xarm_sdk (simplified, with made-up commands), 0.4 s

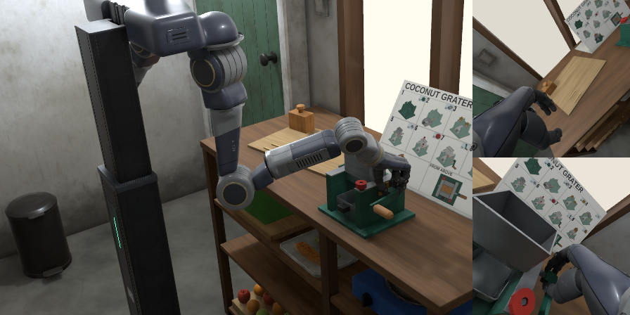R 452 -369 116, 10 -4 -99, 100 2 10, 16, tips 15 32 124, 24 63 125, 5 63 125, -10 43 56, -22 42 51. L 303 333 307, 0 0 -100, -98 20 0, 33, tips 15 -23 124, 23 -71 126, 7 -71 126, -10 -41 66, -21 -39 60. Base. Camera -478 -1396 870, 40 82 -42, 87 -48 -10
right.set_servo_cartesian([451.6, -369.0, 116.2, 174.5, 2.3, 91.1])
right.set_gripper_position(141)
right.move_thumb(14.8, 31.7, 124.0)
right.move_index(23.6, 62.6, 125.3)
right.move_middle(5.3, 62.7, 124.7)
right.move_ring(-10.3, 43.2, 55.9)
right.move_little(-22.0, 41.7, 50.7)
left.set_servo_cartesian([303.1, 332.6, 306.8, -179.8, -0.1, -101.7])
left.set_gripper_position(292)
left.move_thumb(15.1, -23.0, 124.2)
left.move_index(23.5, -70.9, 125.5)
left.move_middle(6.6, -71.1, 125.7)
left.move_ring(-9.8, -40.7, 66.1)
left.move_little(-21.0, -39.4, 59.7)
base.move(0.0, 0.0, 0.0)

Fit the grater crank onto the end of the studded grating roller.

right.set_servo_cartesian([451.5, -357.9, 116.2, 174.5, 2.4, 91.4])
right.set_gripper_position(11)
right.move_thumb(18.7, 64.5, 108.9)
right.move_index(21.6, 44.6, 118.3)
right.move_middle(5.0, 47.0, 117.8)
right.move_ring(-10.7, 42.7, 55.6)
right.move_little(-21.5, 41.7, 50.6)
left.set_servo_cartesian([302.8, 331.8, 307.1, -179.8, -0.2, -101.7])
left.set_gripper_position(290)
left.move_thumb(15.3, -23.1, 124.2)
left.move_middle(6.5, -70.5, 125.7)
left.move_ring(-9.9, -40.9, 65.5)
left.move_little(-20.7, -39.4, 59.8)
base.move(0.0, -0.2, -0.1)
